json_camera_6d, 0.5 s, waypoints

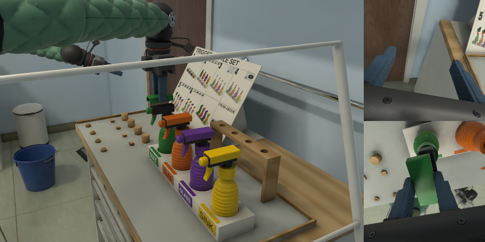R -62 -70 921, 0 93 37, 44 33 -83, 28. L -282 -224 1473, 89 29 35, 24 36 -90, 78. Base. Camera 498, 0 -93 -38
{"right": {"position": [-0.062, -0.070, 0.921], "rotation": [0.898, -0.159, 0.410, 0.439, 0.332, -0.835], "gripper": 0.028}, "left": {"position": [-0.282, -0.224, 1.473], "rotation": [0.389, -0.885, -0.254, 0.236, 0.362, -0.902], "gripper": 0.078}, "base": [0.000, 0.000, 0.000]}

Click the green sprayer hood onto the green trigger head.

{"right": {"position": [-0.052, -0.062, 0.917], "rotation": [0.898, -0.160, 0.410, 0.440, 0.330, -0.835], "gripper": 0.000}, "left": {"position": [-0.282, -0.224, 1.474], "rotation": [0.389, -0.885, -0.254, 0.236, 0.363, -0.902], "gripper": 0.078}, "base": [0.000, 0.000, 0.000]}
